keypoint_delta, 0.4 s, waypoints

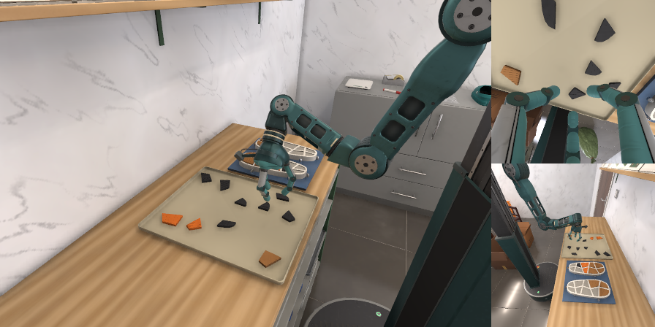R 85 515 701, 9 99 -6, 58 0 81, 50, tips 0 -33 152, 29 17 152, -28 16 152. Base. Camera 622, 0 51 86, 100 -1 0

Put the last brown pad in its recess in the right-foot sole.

R494516392505500497447501530t500500500i500500500m500500500 B500500500
